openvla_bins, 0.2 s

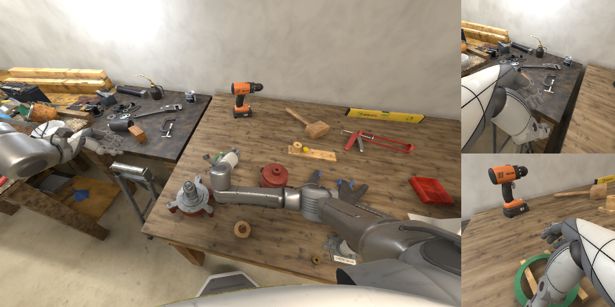R -43 18 841, -39 2 92, 77 -54 34, 104, tips 8 -19 130, 25 124 128, 6 125 128, -12 123 128. L -389 -24 580, 54 24 81, 54 64 -55, 34, tips 14 -26 134, 26 -76 135, 7 -76 136, -11 -43 71. Base. Camera 690, 0 -65 -76

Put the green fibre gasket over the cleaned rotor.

128 133 134 128 128 128 255 128 128 128 128 128 128 128 128 128 128 128 128 128 128 128 128 128 128 83 128 128 128 128 128 128 128 128 128 128 128 128 128 128 128
